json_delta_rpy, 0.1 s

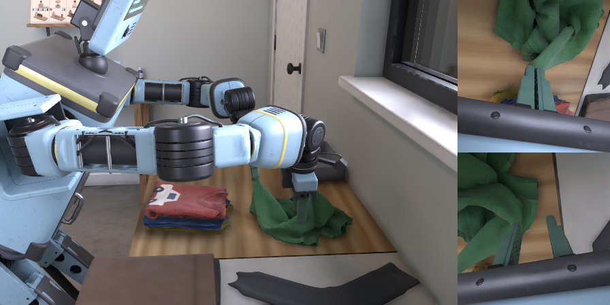R 617 -180 98, 4 14 -99, 3 -99 -14, 35. L 532 22 107, 19 -37 -91, -5 -93 37, 2. Base. Camera 415 -1096 602, 4 93 -36, 100 -4 0

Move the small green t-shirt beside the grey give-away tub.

{"right": {"position": {"x": 5.1, "y": 1.9, "z": -4.0}, "rotation": {"roll": -0.5, "pitch": 0.0, "yaw": 0.0}, "grip": 0.29}, "left": {"grip": 0.00}}
